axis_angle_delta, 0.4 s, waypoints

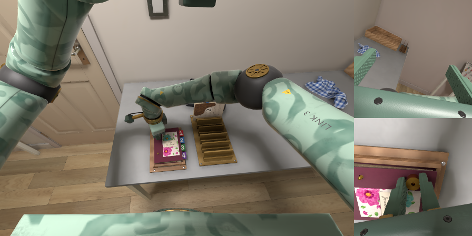R 428 84 62, -1 1 -100, 92 39 -1, 20. L 353 -118 575, 15 -99 -7, -96 -16 23, 110. Base. Head 0 54. Camera 129 -1 594, 59 0 -81, 0 -100 0

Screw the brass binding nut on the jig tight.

right position: 0.0 0.0 -0.2; rotation: -0.02 0.02 -1.00 53.0; gripper: 0.0
left position: 0.0 0.0 0.0; rotation: -0.27 -0.56 0.78 0.1
base: 0.0 0.0 0.0
head: -0.8 -0.1
